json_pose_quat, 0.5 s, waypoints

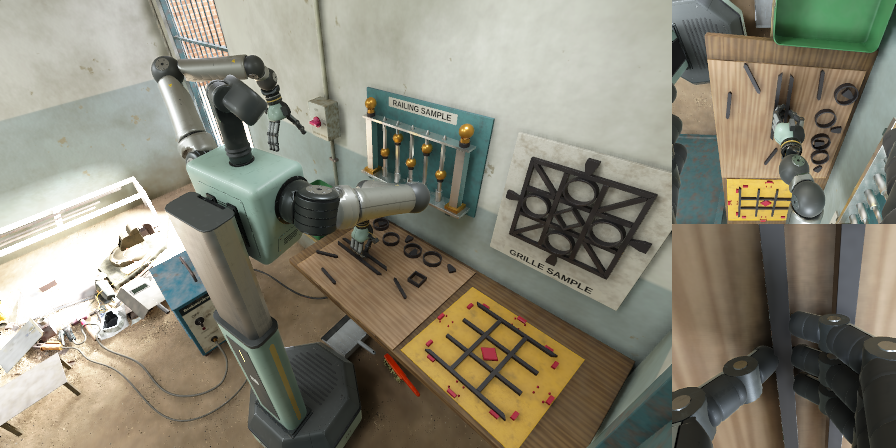R 453 -87 29, 0 0 -100, -98 21 0, 7, tips 0 -13 144, 23 12 146, 0 12 146, -23 12 146. L 444 246 488, 5 -18 -98, 98 -17 8, 126, tips 0 76 145, 23 -74 147, 0 -74 147, -23 -74 147. Base. Camera -403 -732 1058, 57 53 -63, 61 -78 -10
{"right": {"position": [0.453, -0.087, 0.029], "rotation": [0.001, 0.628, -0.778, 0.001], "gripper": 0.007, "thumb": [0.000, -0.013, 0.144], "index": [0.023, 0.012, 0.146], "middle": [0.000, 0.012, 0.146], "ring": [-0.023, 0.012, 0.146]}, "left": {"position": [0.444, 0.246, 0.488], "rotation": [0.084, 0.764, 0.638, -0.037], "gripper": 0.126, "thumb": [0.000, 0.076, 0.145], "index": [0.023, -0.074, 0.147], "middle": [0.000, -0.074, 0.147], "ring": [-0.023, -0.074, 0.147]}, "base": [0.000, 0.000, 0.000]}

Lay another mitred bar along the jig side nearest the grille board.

{"right": {"position": [0.443, -0.126, 0.065], "rotation": [0.002, 0.571, -0.821, 0.001], "gripper": 0.000, "thumb": [0.000, 0.000, 0.138], "index": [0.023, 0.006, 0.144], "middle": [0.000, 0.005, 0.144], "ring": [-0.023, 0.006, 0.144]}, "left": {"position": [0.444, 0.247, 0.488]}}
